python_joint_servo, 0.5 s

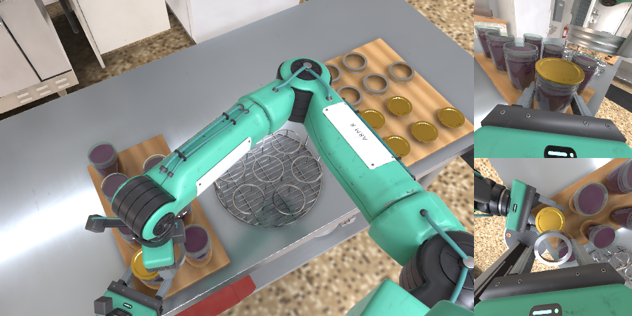R joints 85 27 -80 118 88 -98 -141, 459 -43 156, 2 2 -100, 78 -63 0, 72. L joints 36 42 -66 119 -120 18 -11, 492 -21 52, 33 -91 -24, -94 -34 0, 65. Torso joints 667. Base. Camera 194 31 882, 35 -38 -86, -75 -66 -2
right.servo_j([1.483, 0.471, -1.395, 2.060, 1.542, -1.704, -2.455])
right.gripper.move(0.072)
left.servo_j([0.635, 0.730, -1.156, 2.069, -2.090, 0.309, -0.196])
left.gripper.move(0.065)
torso.move(0.667)
base.move(0.000, 0.000, 0.000)

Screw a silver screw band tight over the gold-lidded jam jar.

right.servo_j([1.431, 0.436, -1.417, 2.013, 1.406, -1.603, -2.479])
right.gripper.move(0.060)
left.servo_j([0.636, 0.731, -1.155, 2.071, -2.090, 0.312, -0.195])
left.gripper.move(0.050)
